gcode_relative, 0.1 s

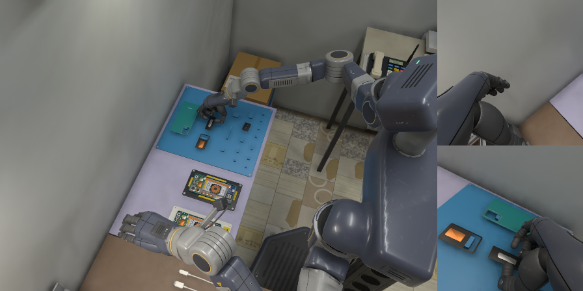R 601 -169 844, -5 27 -96, 98 18 -1, 14, tips 17 26 106, 17 68 108, 7 44 74, -10 40 66, -21 39 59. L 452 389 1158, 26 0 -97, -97 0 -26, 96, tips 15 12 123, 21 -106 124, 4 -106 125, -12 -107 122, -28 -104 102. Base. Camera 195 613 2029, 23 -50 -84, -88 -48 4

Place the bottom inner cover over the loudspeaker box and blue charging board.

T1 G91 G1 X-0.1 Y-0.5 Z-5.5 A0.0 B0.0 C0.0 S14.5
